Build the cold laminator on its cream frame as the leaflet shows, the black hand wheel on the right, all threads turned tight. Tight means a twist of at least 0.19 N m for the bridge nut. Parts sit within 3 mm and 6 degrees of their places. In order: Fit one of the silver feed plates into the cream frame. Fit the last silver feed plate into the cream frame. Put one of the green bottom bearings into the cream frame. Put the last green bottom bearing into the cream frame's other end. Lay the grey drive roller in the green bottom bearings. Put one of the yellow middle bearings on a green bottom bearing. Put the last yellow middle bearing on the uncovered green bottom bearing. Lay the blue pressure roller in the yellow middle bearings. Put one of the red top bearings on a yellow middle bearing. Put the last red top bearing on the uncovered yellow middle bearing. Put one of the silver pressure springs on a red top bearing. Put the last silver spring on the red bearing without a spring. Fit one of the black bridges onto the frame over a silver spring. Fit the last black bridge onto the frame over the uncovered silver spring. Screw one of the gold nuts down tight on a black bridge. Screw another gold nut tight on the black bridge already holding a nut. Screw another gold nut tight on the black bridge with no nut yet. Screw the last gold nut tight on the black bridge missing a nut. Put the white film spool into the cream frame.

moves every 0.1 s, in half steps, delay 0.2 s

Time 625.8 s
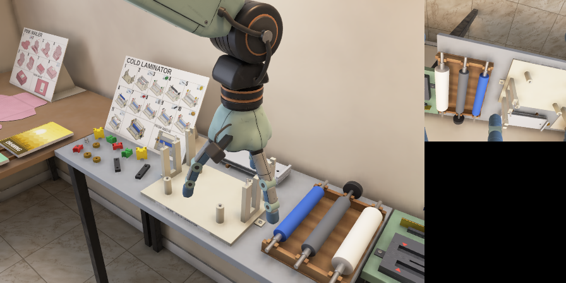C529 R510586366499600500444500583142t500418647i571541647m429541647e442489326

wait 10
B502501501
B506505504
B512511509
B518517513
B523522517
B528526520
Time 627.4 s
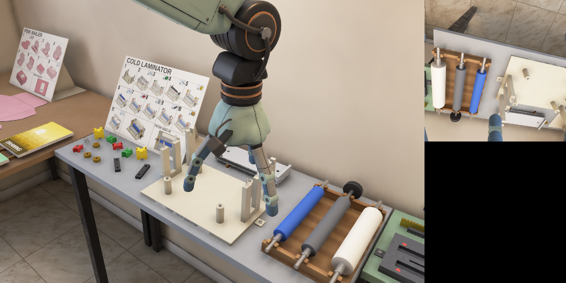C529 R510586374500600500442500582142t500418647i571541647m429541647e443489332

B532530523
B535533526
B537535528
B539537529
B539537529
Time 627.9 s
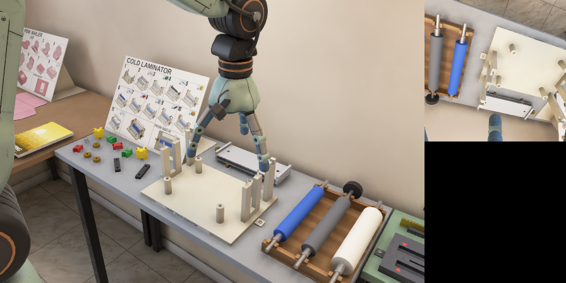C529 R509586410500600500434500575142t500418647i571541647m429541647e446489358

B539536528
B538535527
B535533526
B532531524
B527526521
